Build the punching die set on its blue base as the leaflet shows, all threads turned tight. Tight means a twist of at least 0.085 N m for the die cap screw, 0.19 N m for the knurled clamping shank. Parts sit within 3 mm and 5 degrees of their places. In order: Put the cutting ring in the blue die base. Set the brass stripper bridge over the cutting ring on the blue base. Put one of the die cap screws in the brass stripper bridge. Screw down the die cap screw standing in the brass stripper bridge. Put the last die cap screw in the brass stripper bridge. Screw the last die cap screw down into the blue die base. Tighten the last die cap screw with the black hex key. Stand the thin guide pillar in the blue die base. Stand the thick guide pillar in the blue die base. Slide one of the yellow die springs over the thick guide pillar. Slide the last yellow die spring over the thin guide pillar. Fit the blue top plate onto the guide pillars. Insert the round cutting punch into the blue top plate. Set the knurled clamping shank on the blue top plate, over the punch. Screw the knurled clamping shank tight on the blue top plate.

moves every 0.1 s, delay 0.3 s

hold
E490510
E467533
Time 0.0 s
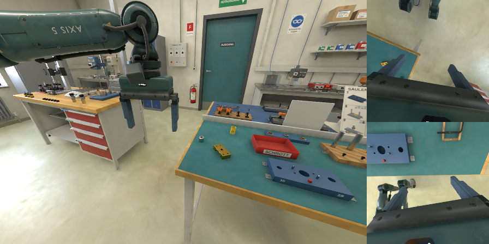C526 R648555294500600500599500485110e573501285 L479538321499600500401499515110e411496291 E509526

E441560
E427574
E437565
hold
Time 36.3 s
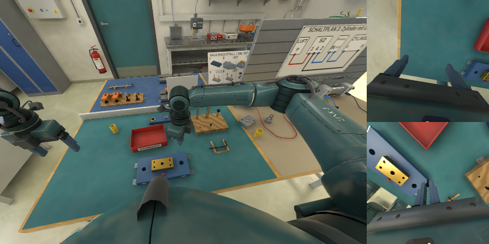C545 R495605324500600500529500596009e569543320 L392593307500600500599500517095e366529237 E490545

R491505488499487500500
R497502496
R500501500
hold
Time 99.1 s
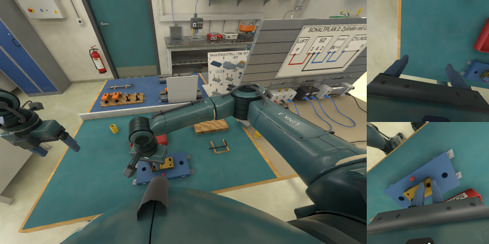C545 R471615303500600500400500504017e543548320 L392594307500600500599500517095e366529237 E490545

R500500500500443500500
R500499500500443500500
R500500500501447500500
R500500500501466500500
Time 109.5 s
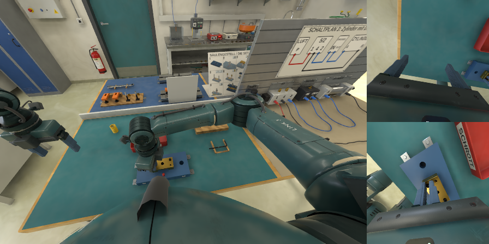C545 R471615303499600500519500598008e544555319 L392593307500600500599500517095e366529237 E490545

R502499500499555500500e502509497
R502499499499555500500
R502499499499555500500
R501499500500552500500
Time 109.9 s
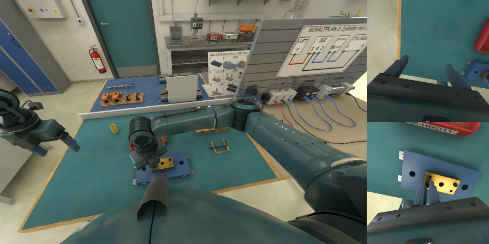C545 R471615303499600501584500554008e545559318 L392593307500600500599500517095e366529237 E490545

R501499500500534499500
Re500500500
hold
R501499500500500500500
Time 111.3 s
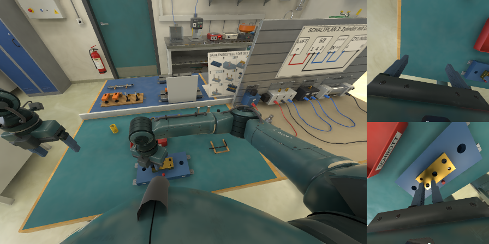C545 R471615303500600500595500468017e545564316 L392594307500600500599500517095e366529237 E490545

R538499513500471492500
R538499513500471492500
R539499514501470492500
R538501514502470492500e526486502
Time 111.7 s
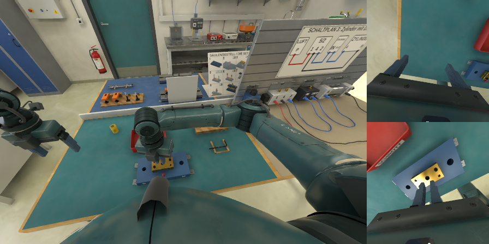C545 R480609306505600501599495491013e550559318 L392594307500600500599500517095e366529237 E490545

R538503515503470493500e529484501
R537505515503471493500
R537506515504470493500
R537506515505470493500
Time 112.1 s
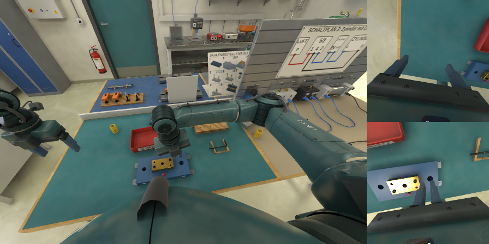C545 R496609312515599507593484533013e562554320 L392594307500600500599500517095e366529237 E490545

R537507515506470494500
R536507515506471495500
R535506515506470496500
R534506514507470497500
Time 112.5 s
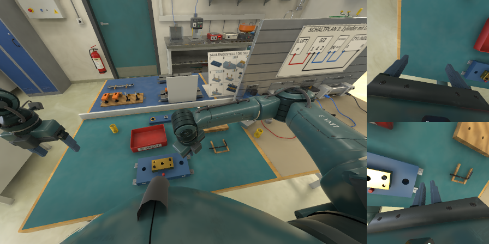C545 R511611318519596520569473567013e575549318 L392593307500600500599500517095e366529237 E490545

R534506514508470498500e546488474
R535506514508470498500
R534506514507471498500
R532507513507472498500
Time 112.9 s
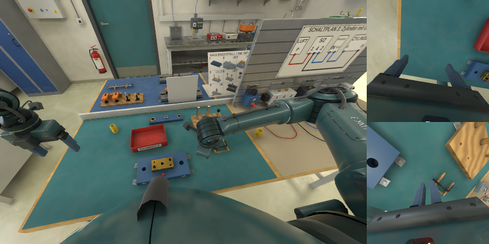C545 R526614325512593536533463587013e593546311 L392593307500600500599500517095e366529237 E490545

R523511509505480499500
R513515505503488499500
R505512502
hold
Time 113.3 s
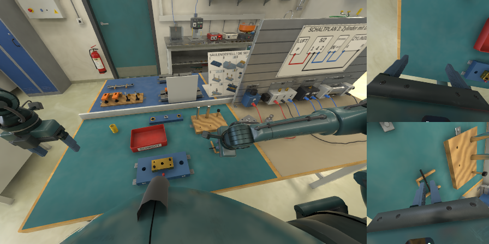C545 R540616330496588547494453588013e612542296 L392593307500600500599500517095e366529237 E490545

R501500500500500500500
hold
R500500500
hold
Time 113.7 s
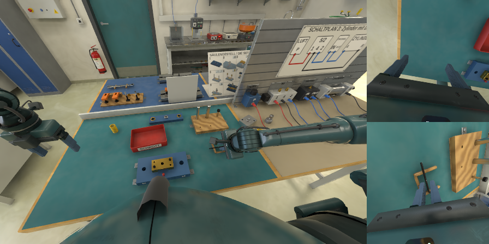C545 R544621332491587549485450585013e616543292 L392593307500600500599500517095e366529237 E490545

R500503501
R500506501
R499508501501500501500
R499508502
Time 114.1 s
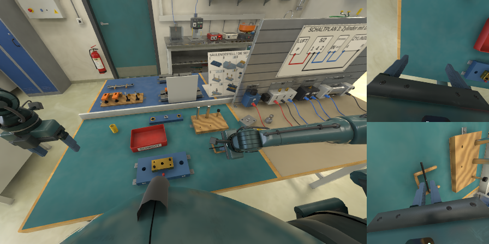C545 R544621332491587549484450585013e616543291 L392593307500600500599500517095e366529237 E490545

R500508503500500500500
R500507504
R499505502
hold
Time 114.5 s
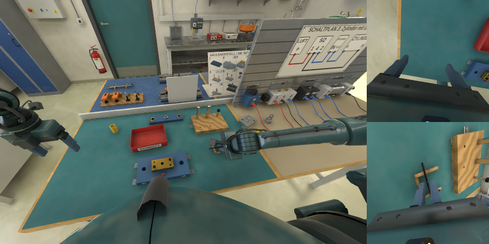C545 R544624332491586549485450585013e616544292 L392593307500600500599500517095e366529237 E490545

hold
R500500500500500500487
hold
hold
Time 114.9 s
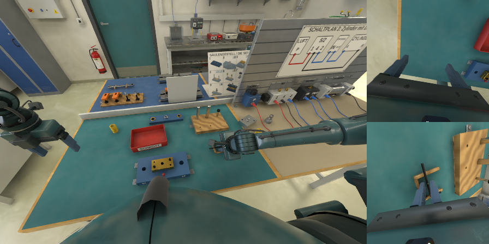C545 R543626333491587549485450585013e615545293 L392593307500600500599500517095e366529237 E490545

hold
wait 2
R491491498495502500500
R480482494488504499500
R465481489480506498500e469486534
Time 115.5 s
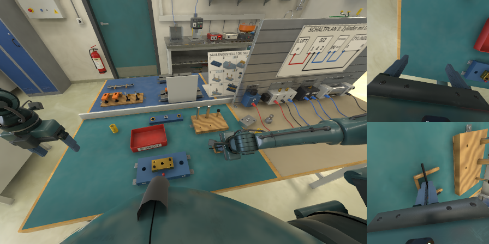C545 R543626333491587549485450585004e615545293 L392593307500600500599500517095e366529237 E490545

R455486484474508498500e456487541
R448488481471509498500e448490541
R447488480470509499500
R447487480470509500500
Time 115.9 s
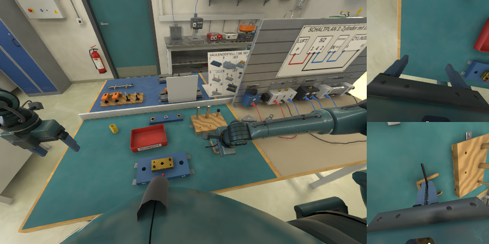C545 R536620331494593535489464593004e608542301 L392593307500600500599500517095e366529237 E490545

R446486480470510501500
R445486479470510502500
R445484480470509504500
R446484481470509505500e458518507
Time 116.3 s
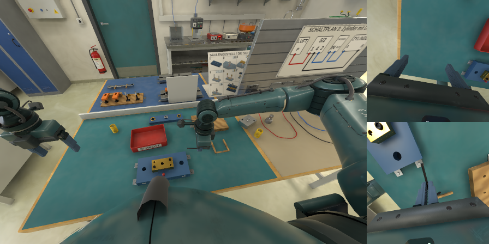C545 R514615323499600495501505600004e586540315 L392593307500600500599500517095e366529237 E490545

R446484482471510505500e457519504
R445486482471510505500e456523500
R445490483471510506500e456527496
R448495485473509507500
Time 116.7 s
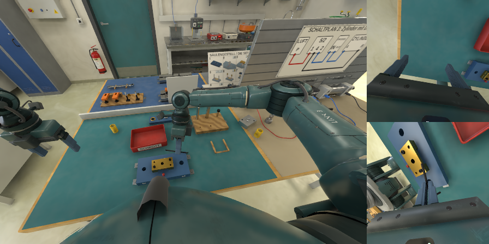C545 R491609315492588454513547587004e567546320 L392593307500600500599500517095e366529237 E490545

R454500488477508507500
R472501493486506505500
hold
R500500501
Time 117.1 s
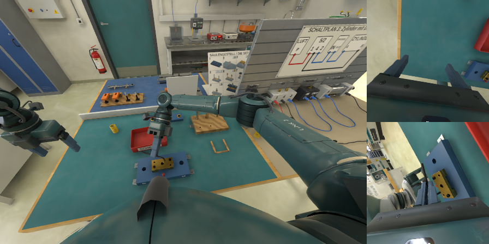C545 R469604308477561424518579558004e548557319 L392593307500600500599500517095e366529237 E490545

hold
hold
hold
hold
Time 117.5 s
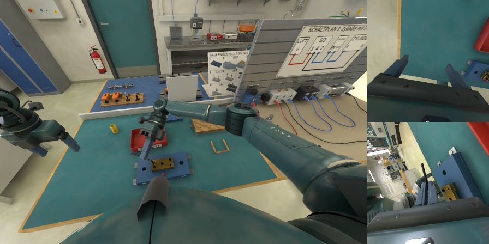C545 R461604306471550418517587547004e543562317 L392593307500600500599500517095e366529237 E490545

R501500501
hold
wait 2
R500501499500499500500
R499503498
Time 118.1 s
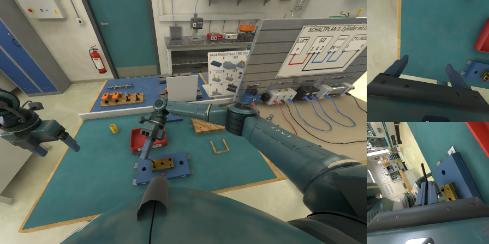C545 R462605306471550418517587547004e543562317 L392593307500600500599500517095e366529237 E490545

R499504498500499501500
R500503499500499501500
R500503499
R500503499
R500504500
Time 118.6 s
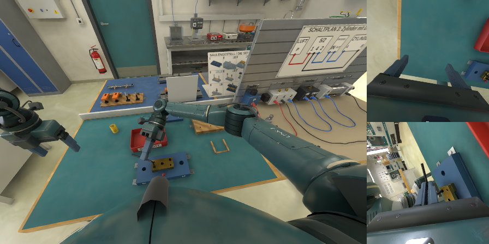C545 R461606306471550418516587547004e542563316 L392593307500600500599500517095e366529237 E490545

R500503500
R500503500
hold
hold
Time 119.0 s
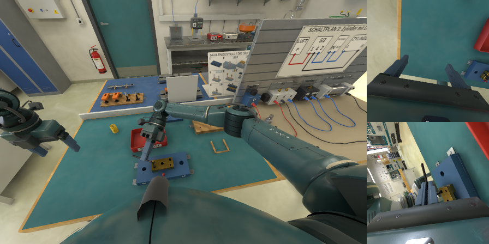C545 R461607305472550418515587547004e542563316 L392593307500600500599500517095e366529237 E490545

R501500502500505500500
R501500504500510500500
R502500505500513500500
R502500505500513500500e526501501
R502500505500513500500e525499501
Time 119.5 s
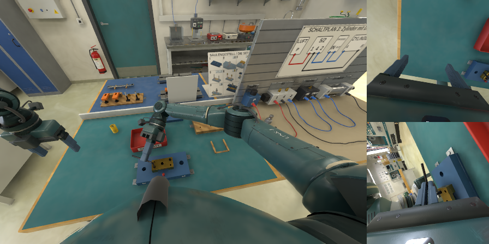C545 R462607306470550419517587547004e543564316 L392593307500600500599500517095e366529237 E490545

R503500505500513500500
R503500505500513500500
R503500505500512500500
R502500504500508500500
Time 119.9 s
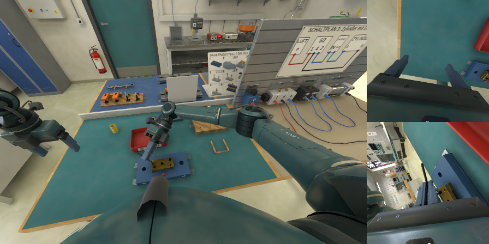C545 R462607307455549426525587543004e553565317 L392593307500600500599500517095e366529237 E490545

R502500502
hold
hold
R500500500500495499500
